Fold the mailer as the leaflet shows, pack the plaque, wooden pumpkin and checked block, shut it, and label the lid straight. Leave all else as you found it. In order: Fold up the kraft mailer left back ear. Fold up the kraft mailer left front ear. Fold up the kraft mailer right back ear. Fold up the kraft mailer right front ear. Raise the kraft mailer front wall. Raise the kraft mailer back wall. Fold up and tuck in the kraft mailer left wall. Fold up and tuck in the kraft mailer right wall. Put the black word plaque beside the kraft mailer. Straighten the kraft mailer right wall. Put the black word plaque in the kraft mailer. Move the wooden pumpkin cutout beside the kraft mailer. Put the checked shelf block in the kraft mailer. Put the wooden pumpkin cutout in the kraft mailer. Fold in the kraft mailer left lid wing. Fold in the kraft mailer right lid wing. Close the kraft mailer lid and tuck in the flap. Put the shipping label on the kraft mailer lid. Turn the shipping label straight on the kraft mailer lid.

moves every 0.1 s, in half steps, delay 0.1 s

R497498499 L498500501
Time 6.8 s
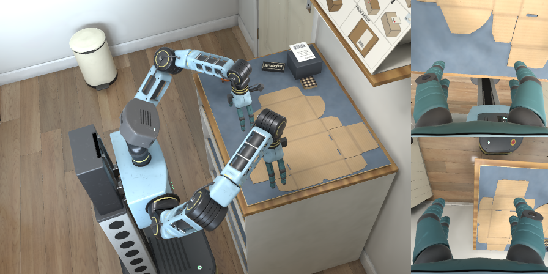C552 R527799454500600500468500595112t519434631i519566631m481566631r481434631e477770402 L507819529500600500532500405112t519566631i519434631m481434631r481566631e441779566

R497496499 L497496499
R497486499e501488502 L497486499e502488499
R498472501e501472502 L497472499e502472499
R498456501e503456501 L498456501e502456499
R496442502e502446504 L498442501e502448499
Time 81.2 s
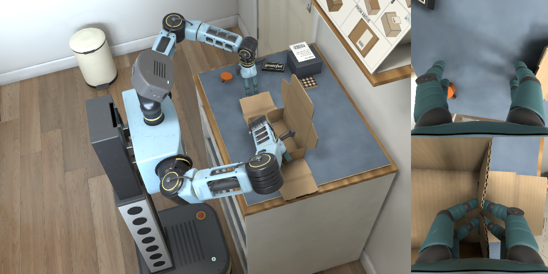C552 R545846492540592498529486405000t519493628i519506626m481508628r481495626e520763424 L515845594497599511528511405112t518566631i519434631m481434631r481566631e446776610

L497512431495498498500e515492493
L499506426495500498500
L499504428
L496502438r500502499
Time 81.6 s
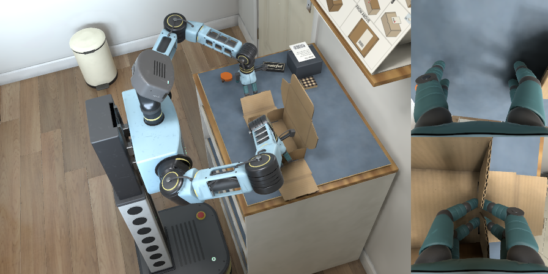C552 R545846492540592498529486405000t519493628i519506626m481508628r481495626e520763423 L514847585498600508529508405112t518566631i519434631m481434631r481565632e447776609

L493502451
L494500468
L498498481r500503499
L501490488497500499500
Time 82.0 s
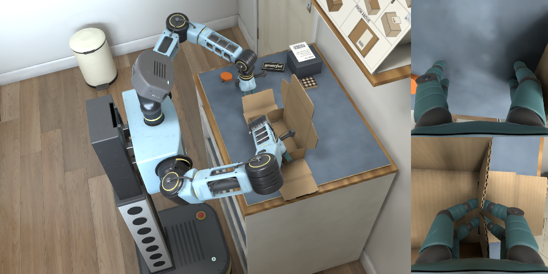C552 R545846492540592498529486405000t519493628i519506626m481508628r481495626e520763423 L513847576498600507529507405112t518566631i519434631m481434631r481565632e450775608

L504482489493500499500
L505472487488500497500r500502499
L506466484482500495500
L508466479478500495500r500501499
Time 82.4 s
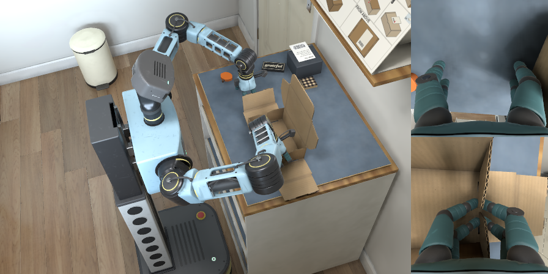C552 R545846492540592498529486405000t519493628i519506626m481508628r481495626e520763423 L514845575499600503529503404112t518566631i519434631m481434631r481567631e449775608

L509470472477500493500
L512478464477500493500
L514484458477500493500
L515492451478500495500
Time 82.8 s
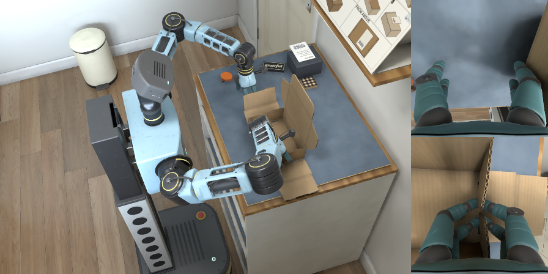C552 R545846492540592498529486405000t519493628i519506626m481508628r481495626e520763423 L515840571503600491529491405112t518566631i519434631m481434631r481565631e446775609

L516498453480500496500
L512500464485500496500t500501499r500503499
hold
L504500489
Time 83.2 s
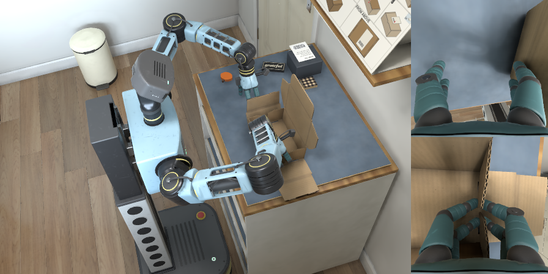C552 R545846492540592498529486405000t519493628i519506626m481508628r481495626e520763423 L517839564506598480528479406112t518565631i519434631m481434631r481565631e447776609

Lr500503499
Lt500501500
Lr500503499
Lr500503499
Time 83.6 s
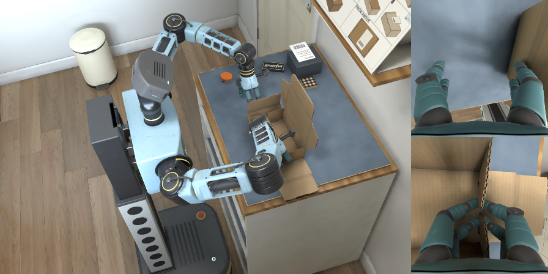C552 R545846492540592498529486405000t519493628i519506626m481508628r481495626e520763424 L517839562507597478528477407112t518566631i519434631m481434631r481566631e447776609

hold
L508498488495498494500t500488500i500512500m500513500r500489500
L514492469480496481500r500488500
L524484456467492467500t500489500i500511500m500512500r500489500
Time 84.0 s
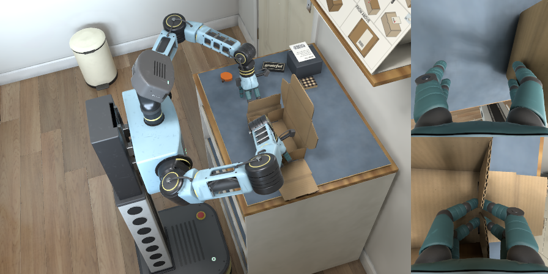C552 R545846492540592498529486405000t519493628i519506626m481508628r481495626e520763424 L518839562508597477528475407104t518560632i519440632m481440631r481560632e447776609

L526476452459488459500t500490500i500510500m500511500r500491499
L528468452456486458500t500489500i500511500m500512500r500491499
L530458451456484458500t500489500i500510500m500512500r500491499
L532454450459484464500t500490500i500510500m500511500r500490500
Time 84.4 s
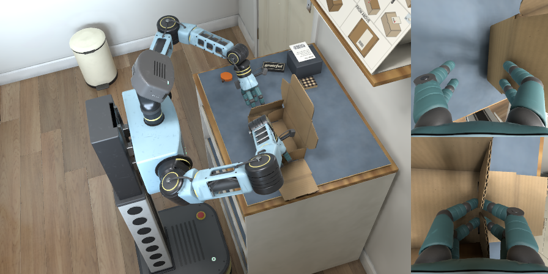C552 R545846492540592498529486405000t519493628i519506626m481508628r481495626e520763424 L522834554530586458526451417077t518546632i519452632m481454631r481544631e440780612

L534456449461484468500t500489500i500510500m500511500r500488500e478506504
L534468449470488474500t500490500i500511500m500510500r500495500
L535486451483490482500t500496500i500510500m500505500r500495500
L532504459497490488500t500497500i500504500m500504500
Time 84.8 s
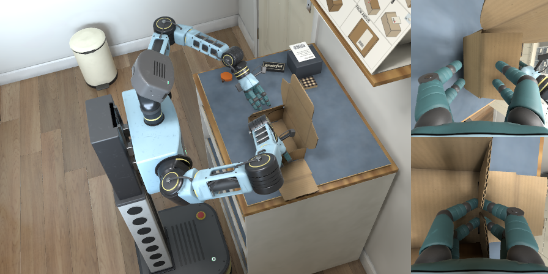C552 R545846492540592498529486405000t519493628i519506626m481508628r481495626e520763424 L528828546548569446521431430053t518533632i519464632m481466631r481533631e436782613

L530516469510490493500
L527522477524490495500t500490498i500512498m500514498r500487498
L527522483540488497500t500499500i500502500m500501500r500501500
L525522488547488496500t500501500m500499500r500501500
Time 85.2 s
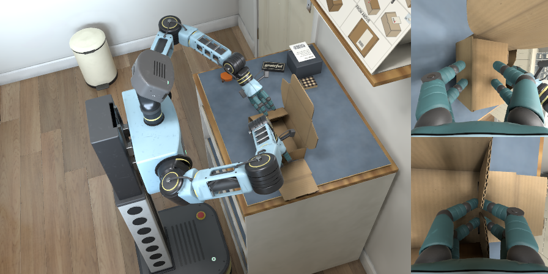C552 R545846492540592498529486405000t519493628i519506626m481508628r481495626e520763424 L532830541553570453522435428041t518528631i519471631m481473631r481528631e441780611

L522526490546488494500m500495500r500504500
L516532492542488491500i500498500m500497500
L512534492541486488500m500499500
L508528494534488487500r500500501
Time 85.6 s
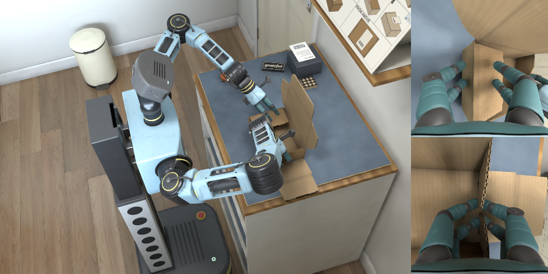C552 R545846492540592498529486405000t519493628i519506626m481508628r481495626e520763424 L535834540558578475526454415046t518531631i519469632m481469631r481532631e451776608

L506518495
hold
hold
Lr500498500
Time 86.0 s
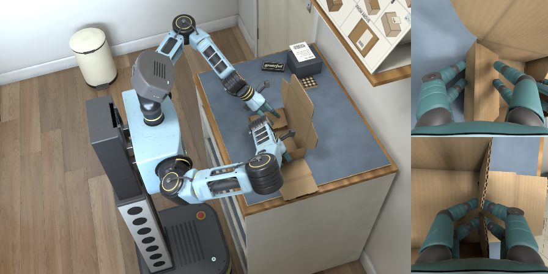C552 R545846492540592498529486405000t519492628i519506626m481508628r481495626e520763424 L536837540562577486527462412046t518531631i519469631m481469631r481533631e456775605

hold
L504504498504500500500t500495500i500505500m500505500r500499500
L504514500519498502500
L506524499535498504500t500495500i500506500m500505500e550482466
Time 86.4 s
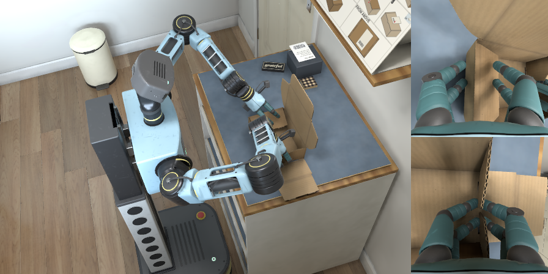C552 R545846492540592498529486405000t519492628i519506626m481508628r481495626e520763424 L536837540563577487527463411042t518529631i519471631m481471631r481533631e456775605

L509532500547496502500t500495500i500506500m500505500r500500499
L511532499552498502500t500494500i500506500m500505500r500499500
L511528499546498505500t500495500i500506500m500505500r500499500
L510522502538500506500i500506500m500505500r500500501
